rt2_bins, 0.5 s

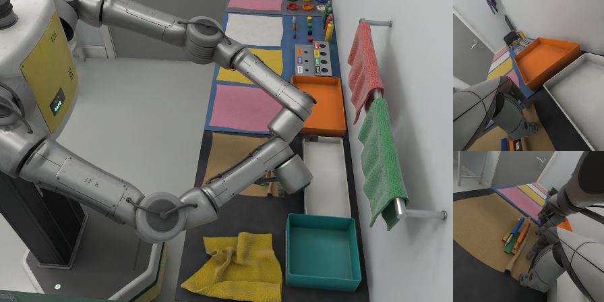R 712 -37 17, 0 2 -100, 4 100 2, 19, tips 15 26 134, 17 75 135, 7 47 81, -11 43 72. L 724 125 17, 0 2 -100, -4 -100 -2, 19, tips 15 -26 134, 16 -75 135, 7 -47 80, -11 -43 71. Base. Camera 608 -766 1036, -5 64 -77, 100 7 0

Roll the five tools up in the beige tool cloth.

0 127 129 127 128 128 128 209 128 128 128 128 128 128 128 128 128 128 128 128 128 128 126 128 128 128 234 129 122 127 129 133 127 128 128 123 128 128 124 128 128 128
